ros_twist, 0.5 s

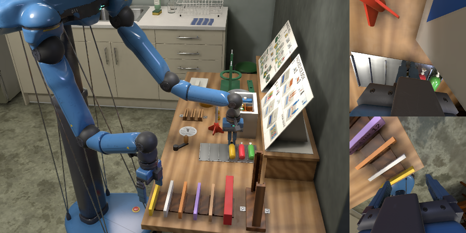R 519 -248 116, 0 0 -100, 0 -100 0, 94. L 611 297 25, 0 0 -100, 91 42 0, 11. Base. Camera 1141 -1042 1063, -45 72 -53, 86 52 -3

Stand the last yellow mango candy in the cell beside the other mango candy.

right_twist: {linear: {x: 0.000, y: 0.000, z: 0.000}, angular: {x: 0.00, y: 0.00, z: 0.00}}
right_gripper: {position: 0.094}
left_twist: {linear: {x: 0.004, y: -0.010, z: 0.054}, angular: {x: 0.00, y: 0.00, z: 0.00}}
left_gripper: {position: 0.010}
cmd_vel: {linear: {x: 0.000, y: 0.000}, angular: {z: 0.000}}
